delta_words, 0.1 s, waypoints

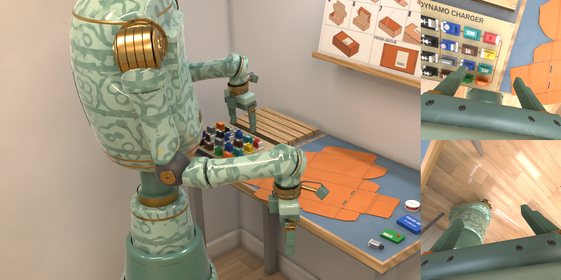R 137 869 1244, 0 100 0, -2 0 -100, 110. L 56 816 1825, 8 100 5, 59 0 -80, 91. Base. Camera 927, -3 43 90, 100 7 0

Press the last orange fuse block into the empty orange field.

done
